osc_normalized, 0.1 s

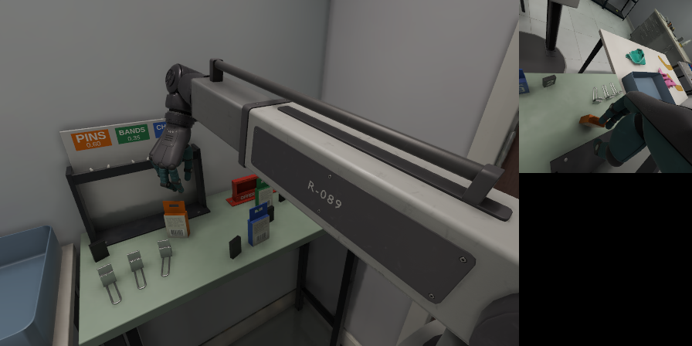R 644 122 142, 24 -15 -96, -57 78 -26, 26, tips 15 27 122, 24 68 123, 6 68 123, -9 31 79, -18 32 70. Base. Camera 84 252 424, 76 -48 -43, -54 -84 -1

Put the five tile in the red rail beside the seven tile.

[0.003, 0.082, -0.004, -0.029, -0.002, 0.113, 0.44, 0.000, 0.000, 0.000, 0.000, 0.000, 0.000, 0.000, 0.000, 0.000, 0.000, 0.000, 0.000, 0.000, 0.000, 0.000, 0.000, 0.000, 0.000]
